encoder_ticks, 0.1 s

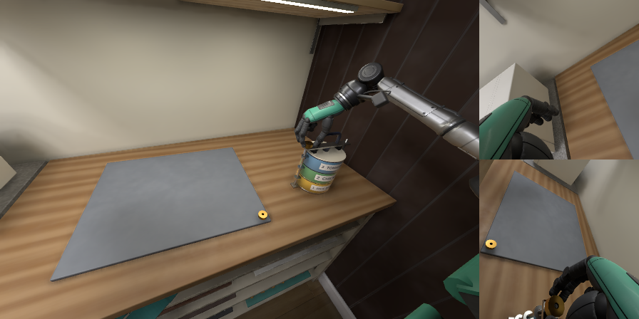R joints 90 77 -67 79 117 -86 -58, 499 -427 198, 0 0 -100, 47 88 0, 23, tips 14 26 125, 24 64 126, 7 64 126, -10 40 66, -22 39 59. L joints 100 84 -54 124 84 -97 46, 419 331 313, 0 0 -100, -98 -17 0, 96, tips 15 12 123, 21 -106 124, 4 -106 125, -13 -107 122, -28 -104 102. Torso joints 226. Base. Camera 150 -34 461, 74 -32 -59, -36 -93 5
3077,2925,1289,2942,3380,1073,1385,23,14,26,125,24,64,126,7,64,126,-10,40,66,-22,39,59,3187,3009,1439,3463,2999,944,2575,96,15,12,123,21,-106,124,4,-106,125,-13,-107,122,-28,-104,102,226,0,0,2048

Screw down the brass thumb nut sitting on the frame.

3056,3022,1289,3102,3276,1240,1708,6,16,39,122,23,61,124,7,61,124,-10,40,63,-21,40,57,3187,3009,1439,3463,2998,944,2575,96,15,12,123,21,-106,124,4,-106,125,-13,-107,122,-28,-104,102,226,0,0,2048
